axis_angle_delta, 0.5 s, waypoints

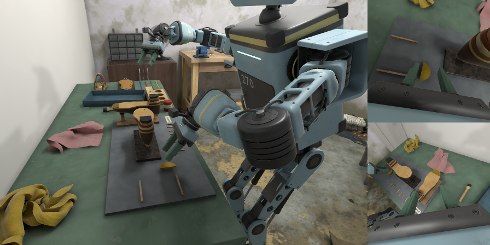R 492 -380 281, 51 56 -66, 74 -68 -1, 55. L 469 117 78, 61 0 -79, 1 -100 1, 47. Base. Camera 574 749 501, -22 -87 -44, -97 24 1

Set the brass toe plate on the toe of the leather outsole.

right position: 0.0 0.0 0.0; rotation: -0.52 0.36 -0.78 0.1
left position: 0.0 0.3 -3.8
base: 0.0 0.0 0.0
